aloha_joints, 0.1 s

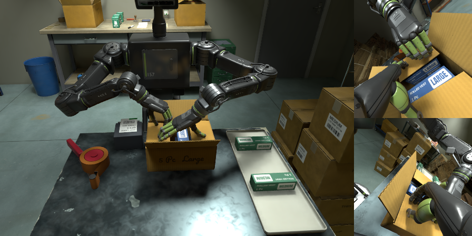R joints 61 33 -58 123 81 -74 -9, 342 -4 128, 1 6 -100, 2 100 6, 19, tips 15 30 124, 21 65 126, 4 64 126, -12 65 122, -27 67 109. L joints 82 44 -83 102 106 -61 -37, 440 81 111, 1 0 -100, 0 100 0, 96, tips 15 37 106, 21 -130 107, 4 -131 108, -12 -131 104, -31 -125 83. Torso joints 370. Base. Camera 1200 27 680, -85 4 -53, 5 100 0
[1.430, 0.764, -1.450, 1.788, 1.841, -1.068, -0.642, 1.00, 0.015, 0.037, 0.106, 0.021, -0.130, 0.107, 0.004, -0.131, 0.108, -0.012, -0.131, 0.104, -0.031, -0.125, 0.083, 1.056, 0.582, -1.019, 2.144, 1.421, -1.300, -0.152, 0.20, 0.015, 0.030, 0.124, 0.021, 0.065, 0.126, 0.004, 0.064, 0.126, -0.012, 0.065, 0.122, -0.027, 0.067, 0.109, 0.370, 0.000, 0.000, 0.000]

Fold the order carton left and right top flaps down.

[1.417, 0.775, -1.447, 1.787, 1.847, -1.058, -0.660, 1.00, 0.015, 0.037, 0.106, 0.021, -0.131, 0.107, 0.004, -0.131, 0.108, -0.013, -0.130, 0.104, -0.031, -0.125, 0.083, 1.048, 0.587, -1.018, 2.143, 1.422, -1.291, -0.160, 0.19, 0.015, 0.031, 0.124, 0.021, 0.065, 0.125, 0.004, 0.064, 0.126, -0.012, 0.065, 0.122, -0.027, 0.067, 0.109, 0.369, 0.000, 0.000, 0.000]
